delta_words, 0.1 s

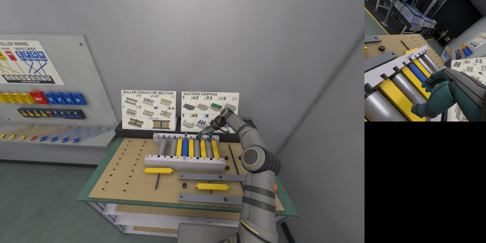R 140 557 538, 0 100 -1, -100 0 3, 39, tips 13 13 105, 18 65 106, 3 65 105. Base. Camera 714, 0 60 80, 100 0 0

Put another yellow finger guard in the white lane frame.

R right 1 open 1t500500500i500500500m500500500 B500503500
